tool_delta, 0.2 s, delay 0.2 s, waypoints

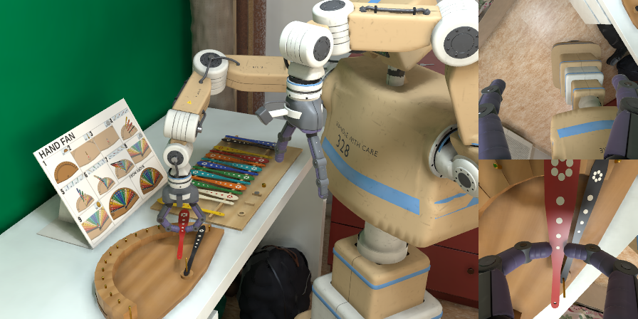R -151 881 1293, 0 100 0, 100 0 2, 12, tips 0 -15 129, 0 14 130. L 108 510 938, 0 100 0, -44 0 90, 126, tips 0 75 146, 0 -74 147. Base. Camera 1678, 0 46 89, 100 0 0

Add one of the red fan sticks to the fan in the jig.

R500506500500500500488t500502499i500496498 L500500500500500500500 B500500500
